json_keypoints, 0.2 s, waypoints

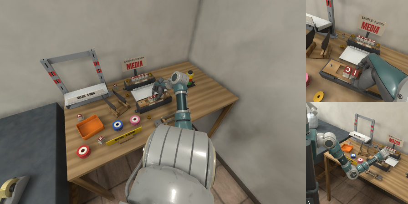R 250 -641 875, 27 27 -92, 70 -71 0, 19, tips 16 23 124, 15 68 126, 7 45 63, -10 42 57, -22 41 51. Base. Head -72 47. Camera 76 -82 1445, 22 -65 -73, -95 -32 0
{"arm": {"points": [217.7, -673.5, 985.9, 236.5, -627.4, 875.1, 263.6, -654.8, 875.0], "thumb": [15.7, 22.9, 124.3], "index": [14.9, 68.1, 125.8], "middle": [6.9, 44.8, 63.4], "ring": [-10.4, 41.8, 56.5], "little": [-22.2, 41.3, 51.1]}, "base": [0.0, 0.0, 0.000], "head": [-1.249, 0.813]}

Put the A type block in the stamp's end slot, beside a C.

{"arm": {"points": [217.7, -673.4, 986.3, 236.2, -627.1, 875.4, 263.9, -655.1, 875.3], "thumb": [15.2, 22.4, 124.3], "index": [15.2, 71.0, 125.7], "middle": [6.4, 43.3, 70.9], "ring": [-10.4, 40.2, 62.2], "little": [-21.6, 39.7, 55.2]}, "head": [-1.247, 0.813]}
